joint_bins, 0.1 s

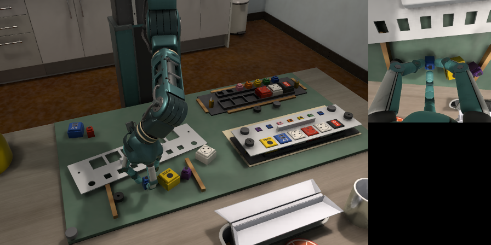R joints 17 10 65 -40 -84 -75, 375 -163 795, 0 0 -100, 42 91 0, 24, tips 0 -20 153, 18 10 153, -18 10 153. Torso joints 821. Base. Camera 984 -298 1457, -74 30 -61, 38 93 -1

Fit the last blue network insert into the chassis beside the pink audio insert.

128 129 127 128 129 129 19 128 131 125 123 125 124 133 125 124 128 128 128 128
